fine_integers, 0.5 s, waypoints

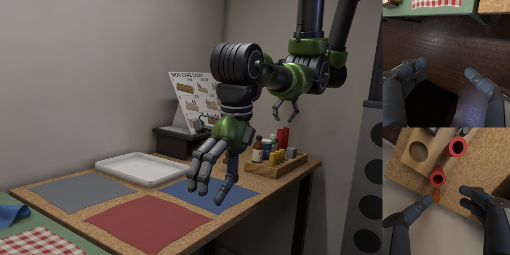R 373 -507 994, 9 6 -99, 77 63 11, 43, tips 0 -30 146, 12 29 147, -12 30 146. L 94 552 1002, 2 52 -86, -3 -86 -52, 60, tips 0 39 145, 12 -38 146, -12 -38 146. Base. Camera -210 1039 1226, 58 -79 -19, -80 -60 6
37301,-50744,99414,13170,27815,1387,4273,0,-3043,14568,1152,2900,14671,-1151,2980,14649,9383,55219,100248,-25976,472,-139,6026,0,3926,14500,1152,-3810,14646,-1151,-3810,14646,0,0,0

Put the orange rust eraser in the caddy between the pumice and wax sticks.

39583,-56959,98121,18409,24215,1839,4178,0,-2984,14561,1151,2921,14676,-1152,2915,14651,9386,55201,100255,-25982,470,-142,6072,0,3952,14502,1151,-3788,14647,-1152,-3789,14647,-1,-2,0
